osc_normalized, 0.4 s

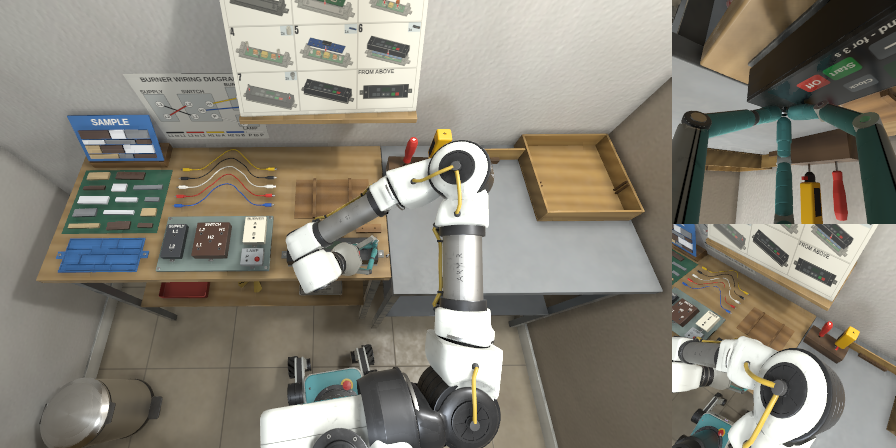R 443 -171 61, 40 -59 -70, 91 20 36, 4, tips 0 -10 199, 9 6 199, -4 2 198. Camera 104 -13 954, 43 -6 -90, -15 -99 0

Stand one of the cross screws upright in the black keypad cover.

[-0.002, -0.001, 0.003, 0.000, 0.000, 0.000, 0.86, 0.000, -0.043, 0.002, 0.023, 0.027, 0.001, -0.020, 0.011, 0.001]
